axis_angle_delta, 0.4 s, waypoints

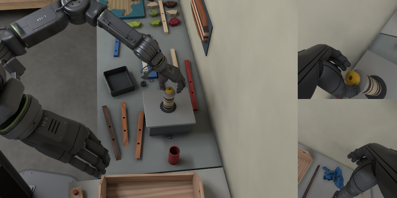R 522 -224 669, 0 0 -100, 100 0 0, 81, tips 13 -10 103, 18 89 104, 3 90 105, -11 90 102, -24 88 86. L 653 298 225, 0 0 -100, -100 4 0, 40, tips 12 -13 105, 17 -66 105, 4 -66 105, -10 -66 102, -24 -67 91. Base. Camera 678 -447 1147, -9 60 -80, 99 15 0

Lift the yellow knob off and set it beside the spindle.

right position: 0.0 0.0 0.0
left position: -0.4 0.0 -0.3; gripper: 1.5; thumb: 0.0 -1.1 0.0; index: 0.0 0.9 0.0; middle: 0.0 1.1 0.0; ring: 0.0 1.2 0.0; little: 0.1 1.0 0.0
base: 0.0 0.0 -0.1
